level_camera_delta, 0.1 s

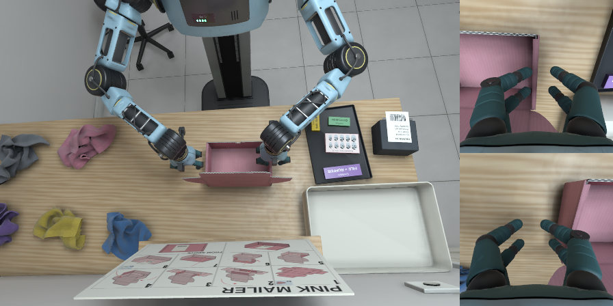R -223 912 226, 1 100 1, 100 -1 2, 26, tips 19 -29 131, 19 14 129, -19 29 131, -19 -29 131. L 66 902 234, 0 100 0, 100 0 2, 26, tips 19 29 131, 19 -14 127, -19 -17 128, -19 29 131. Base. Camera 1793, -8 96 27, 100 9 0

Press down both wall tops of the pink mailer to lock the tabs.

R503495501499500501510t500500500i500513502m500499500r500500500 L499507500500500500510i500487503m500490502r500500500 B500500500
